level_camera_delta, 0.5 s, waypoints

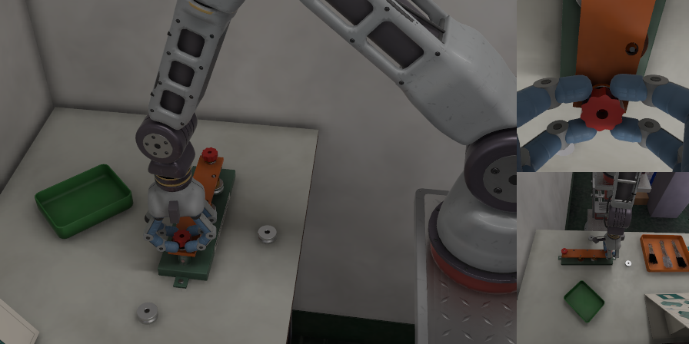R -146 904 823, 1 100 0, 100 -1 2, 12, tips 18 -15 131, 18 13 131, -18 13 131, -18 -13 131. Base. Camera 972, -1 67 74, 100 2 0

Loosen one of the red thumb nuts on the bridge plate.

R499499500499398501488t500505497i500490495m500490496r500510496 B500500500
